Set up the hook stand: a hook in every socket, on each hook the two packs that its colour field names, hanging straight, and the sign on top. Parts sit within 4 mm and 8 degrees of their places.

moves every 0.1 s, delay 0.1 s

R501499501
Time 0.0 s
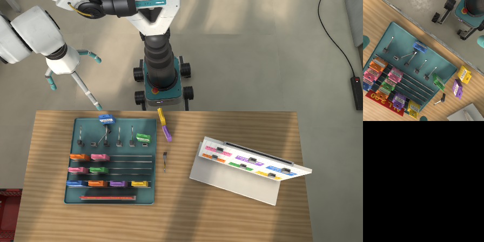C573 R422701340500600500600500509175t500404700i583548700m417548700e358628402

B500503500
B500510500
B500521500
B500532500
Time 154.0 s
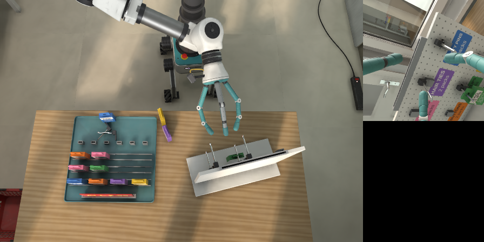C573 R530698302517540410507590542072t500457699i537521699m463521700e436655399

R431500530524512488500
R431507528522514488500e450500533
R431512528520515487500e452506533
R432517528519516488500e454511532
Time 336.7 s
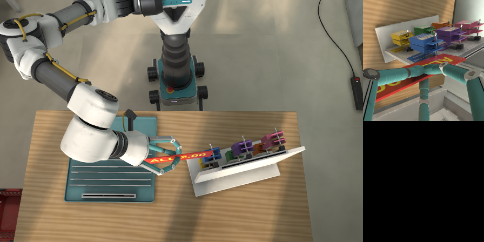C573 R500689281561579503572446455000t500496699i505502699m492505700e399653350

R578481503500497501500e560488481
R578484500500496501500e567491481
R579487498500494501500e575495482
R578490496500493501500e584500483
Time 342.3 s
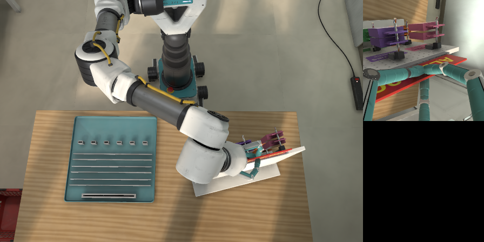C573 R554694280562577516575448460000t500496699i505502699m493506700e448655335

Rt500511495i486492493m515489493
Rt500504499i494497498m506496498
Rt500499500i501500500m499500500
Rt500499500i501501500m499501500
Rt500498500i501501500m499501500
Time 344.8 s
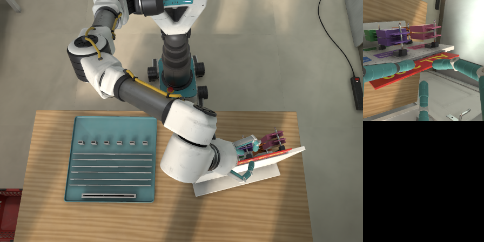C573 R545681282562577515575448460032t500478699i519511700m480512700e441649338

R483465557
R487473550
R492480539
R496488524
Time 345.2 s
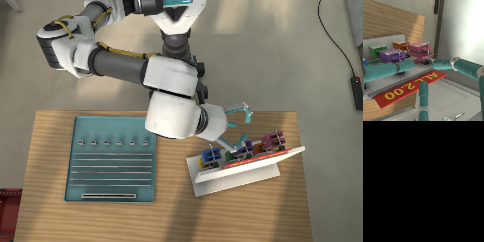C573 R540672298562577515575448460032t500478699i519511700m480512700e430645342

hold
R501498504
hold
hold
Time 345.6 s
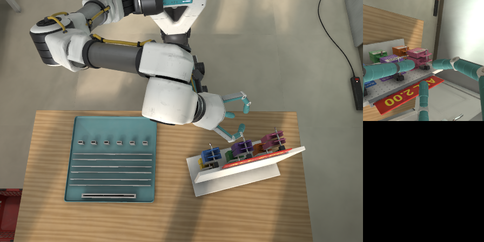C573 R539670302562577515575448460032t500478699i519511700m480512700e426644344

hold
hold
hold
R502499501
hold
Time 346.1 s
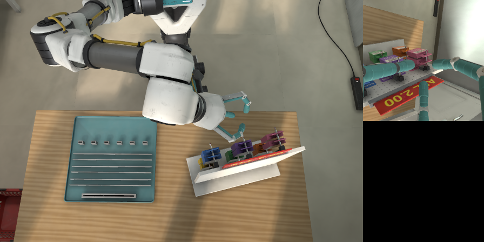C573 R539670302562577516575448460032t500478699i519511700m480512700e426644344

hold
hold
hold
hold
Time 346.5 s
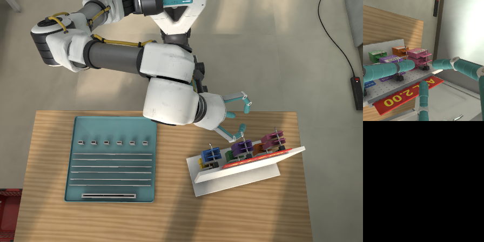C573 R539670302562577516575448460032t500478699i519511700m480512700e427644344

hold
hold
hold
hold
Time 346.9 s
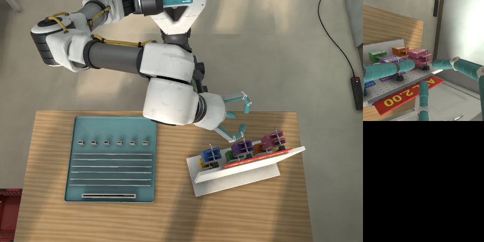C573 R539670302562577516575448460032t500478699i519511700m480512700e427644344

hold
hold
hold
hold
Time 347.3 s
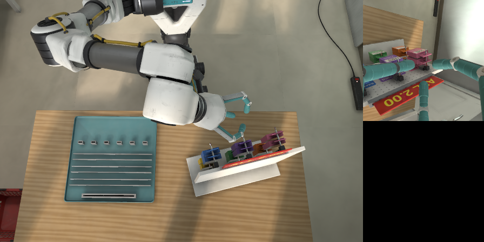C573 R539670302562577516575448460032t500478699i519511700m480512700e427644344

done
